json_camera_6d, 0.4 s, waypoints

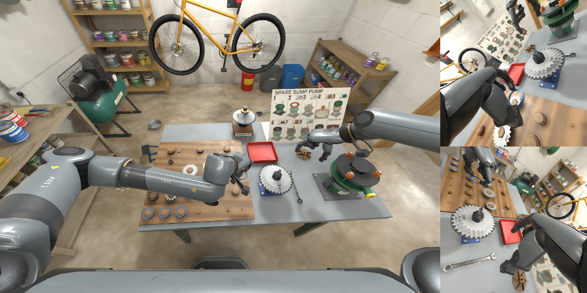R 357 26 624, 1 64 77, -80 -46 39, 50, tips 16 1 124, 28 91 125, 6 44 75, -13 40 66. L 80 108 618, 4 58 81, -61 66 -44, 21, tips 17 -20 108, 26 -71 110, 6 -45 63, -14 -43 57. Base. Head 0 50. Camera 706, 0 -64 -77
{"right": {"position": [0.357, 0.026, 0.624], "rotation": [-0.606, 0.615, -0.505, -0.796, -0.461, 0.392], "gripper": 0.050, "thumb": [0.016, 0.001, 0.124], "index": [0.028, 0.091, 0.125], "middle": [0.006, 0.044, 0.075], "ring": [-0.013, 0.040, 0.066]}, "left": {"position": [0.080, 0.108, 0.618], "rotation": [0.794, 0.473, -0.381, -0.606, 0.661, -0.443], "gripper": 0.021, "thumb": [0.017, -0.020, 0.108], "index": [0.026, -0.071, 0.110], "middle": [0.006, -0.045, 0.063], "ring": [-0.014, -0.043, 0.057]}, "base": [0.000, 0.000, 0.000], "head": [-0.001, 0.880]}

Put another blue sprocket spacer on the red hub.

{"right": {"position": [0.357, 0.026, 0.624], "rotation": [-0.606, 0.615, -0.505, -0.796, -0.462, 0.392], "gripper": 0.050, "thumb": [0.017, 0.002, 0.124], "index": [0.028, 0.091, 0.125], "middle": [0.006, 0.044, 0.075], "ring": [-0.013, 0.040, 0.066]}, "left": {"position": [0.188, 0.079, 0.596], "rotation": [0.715, 0.542, -0.441, -0.694, 0.629, -0.350], "gripper": 0.006, "thumb": [0.018, -0.027, 0.106], "index": [0.026, -0.063, 0.107], "middle": [0.006, -0.045, 0.063], "ring": [-0.013, -0.043, 0.057]}, "base": [0.000, 0.000, 0.000], "head": [-0.003, 0.880]}
